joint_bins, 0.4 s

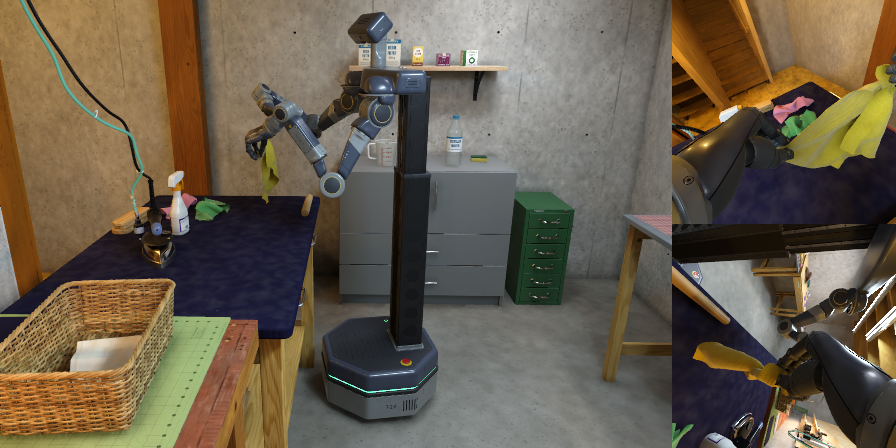R joints 50 65 -53 86 118 -104 -124, 449 -152 1176, 37 65 -67, -87 50 0, 0, tips 15 39 125, 22 52 126, 4 50 125, -12 47 121, -27 48 110. L joints 12 38 -21 108 37 -95 19, 500 51 1134, -1 -40 -91, -94 31 -12, 0, tips 15 -40 126, 21 -51 126, 4 -50 126, -13 -47 122, -27 -49 109. Torso joints 680. Base. Camera 493 2037 1511, -14 -94 -32, -99 14 0

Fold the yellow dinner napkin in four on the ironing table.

130 125 126 121 133 128 119 0 128 128 128 128 128 128 128 128 128 128 128 128 128 128 128 122 150 120 145 107 105 145 0 128 128 128 128 128 128 128 128 128 128 128 128 128 128 128 128 128 128 128
